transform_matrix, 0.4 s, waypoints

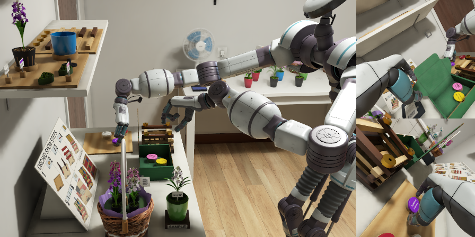R 901 -393 42, 29 -3 -96, 9 100 0, 42, tips 21 15 153, 21 101 155, 9 54 93. L 738 -1 266, 37 -21 -90, -78 45 -43, 23, tips 22 -28 154, 22 -88 154, 9 -54 93. Base. Camera 1151 1483 936, -26 -88 -39, -96 28 1
right matrix: -0.953 0.091 0.290 0.901 0.086 0.996 -0.030 -0.393 -0.292 -0.004 -0.957 0.042; gripper: 0.042; thumb: 0.021 0.015 0.153; index: 0.021 0.101 0.155; middle: 0.009 0.054 0.093
left matrix: -0.501 -0.782 0.370 0.738 -0.865 0.454 -0.214 -0.001 -0.001 -0.427 -0.904 0.266; gripper: 0.023; thumb: 0.022 -0.028 0.154; index: 0.022 -0.088 0.154; middle: 0.009 -0.054 0.093
base: 0.000 0.000 0.000

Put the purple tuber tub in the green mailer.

right matrix: -0.953 0.092 0.288 0.903 0.084 0.996 -0.039 -0.394 -0.290 -0.013 -0.957 0.030; gripper: 0.033; thumb: 0.021 0.022 0.153; index: 0.021 0.094 0.155; middle: 0.009 0.054 0.092
left matrix: -0.502 -0.782 0.370 0.738 -0.865 0.454 -0.214 -0.001 -0.001 -0.427 -0.904 0.266
